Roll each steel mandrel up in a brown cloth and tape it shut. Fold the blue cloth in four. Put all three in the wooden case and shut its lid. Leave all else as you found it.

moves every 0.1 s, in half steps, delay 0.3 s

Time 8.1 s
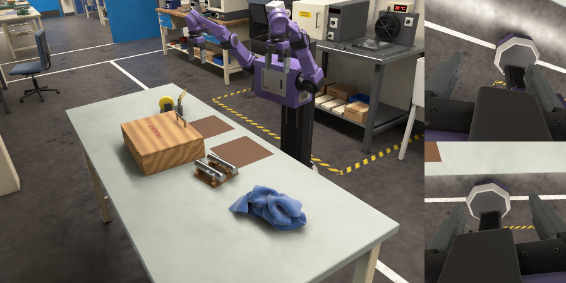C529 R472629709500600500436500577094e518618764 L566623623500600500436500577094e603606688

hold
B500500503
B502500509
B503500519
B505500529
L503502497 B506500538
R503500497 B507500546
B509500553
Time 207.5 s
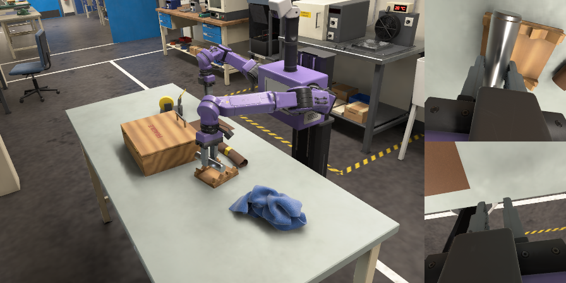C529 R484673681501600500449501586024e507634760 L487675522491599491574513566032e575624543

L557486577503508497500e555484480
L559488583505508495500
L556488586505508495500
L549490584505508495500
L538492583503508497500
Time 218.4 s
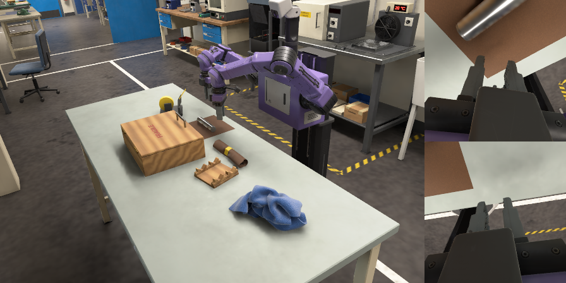C529 R485674678500600500449501586024e506633759 L500679629500600500519500598032e566599583

R510516478 L525506499500460500500
R510516478 L525508499500458500500
R510518478 L525512501500456500500
R511520480 L525514501500456500497e518484513
R511520480 L525516501500458500500
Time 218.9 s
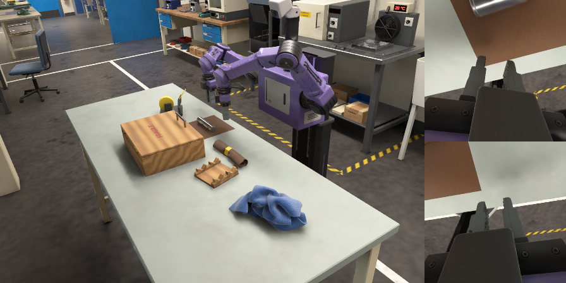C529 R487678674500600500449500586024e504631756 L506680629500600500489500599029e571594586

R509520481 L523518502500460500500
R509520481 L519520501500464500500
R510520483501500502500 L515520502502470499500
R508520485 L513518501500478500500
R507518488 L508518500500486500500
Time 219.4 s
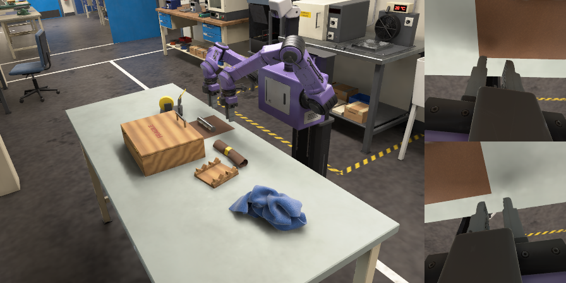C529 R489682670500600500449500586024e502629753 L511683629500600500459500591026e575591589

R507520488 L506520500500492500500
R505524490 L502522501
R505526490 L500522500
R504528493 L500522500
R504524493 L500520500
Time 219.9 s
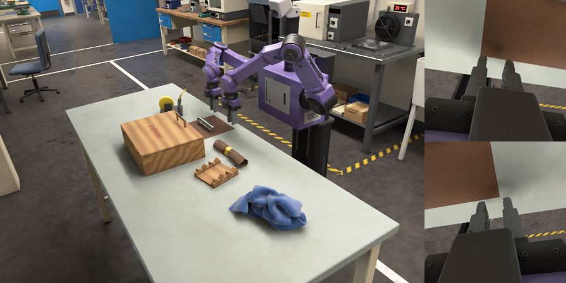C529 R491687667500600500449500586024e501628750 L513688629500600500449500586026e575591592

R503518495 L502516499
hold
hold
L500500500
hold
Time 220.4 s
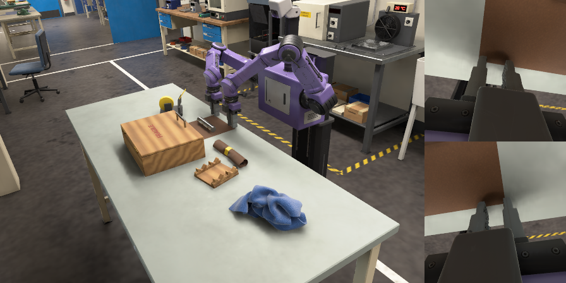C529 R491691666500600500449500586024e499628749 L513692629500600500449500586026e574592592

hold
R503502497499502498500 L499500498
R504504493 L501502496
Re494504493
hold
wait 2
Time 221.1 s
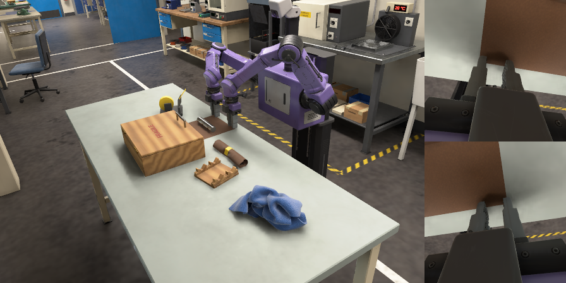C529 R492692665501600500450500586024e499628748 L513692629500600500449500586026e574592592

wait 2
R502504499 L502502499
R502506499 L500506500
R500508500 L500508500
R500508500 L500508500
L500508500499500498497
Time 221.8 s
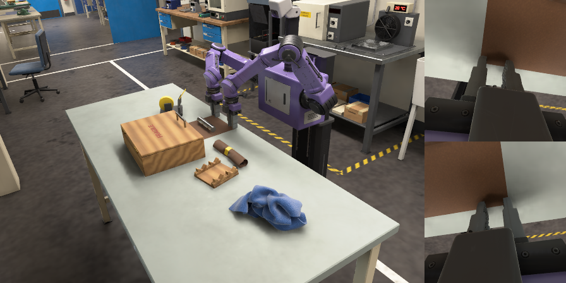C529 R492692665500600500450500586024e499629748 L513692629500600500449500586026e574592592

R500506500 L500508500499500498496
hold
R502506499502500499495 L500506500500500500497
R501504498 L499506502
R503506495499500498495 L497506503500500500495
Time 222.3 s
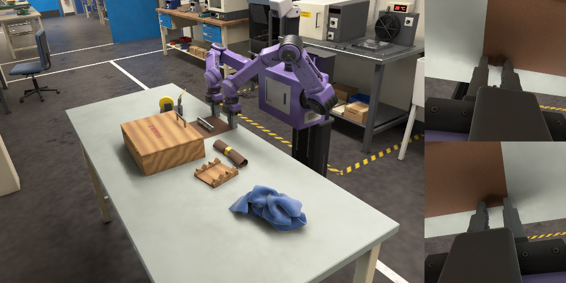C529 R492692665500600500450500586025e499629748 L513692629500600500449500586022e573592592

R503506495499500498500 L497506505
R503504495499500498495 L495506505499500498495
R505506495 L496506507
R504506493502500499497 L495506505499500498497
R504506493 L496506507
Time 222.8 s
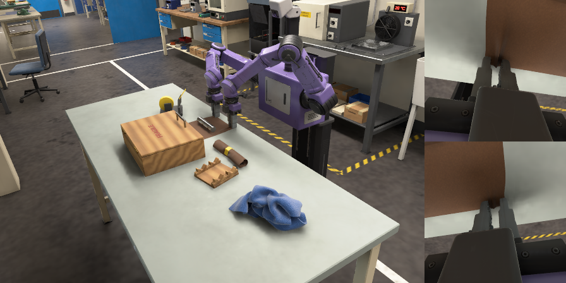C529 R493692664500600499450500587010e498628747 L513692629499600500449500586010e573592593

R503506495500500500495 L497506505502500499495
R503506495499500498500 L497506505
hold
hold
hold
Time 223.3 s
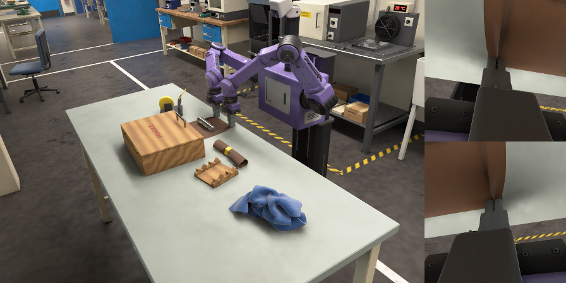C529 R493692663499600500450500587001e498627746 L512692631500600500449500586001e572592594

R500504500
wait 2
R500498500501500498500 L500500500501500498500
R499490498503500497500 L498492501501502496500
R497480497505500495500 L498482499502502493500
R497472497504500493500 L497472497504500493500
R495466495504498491500 L495464495505500490500
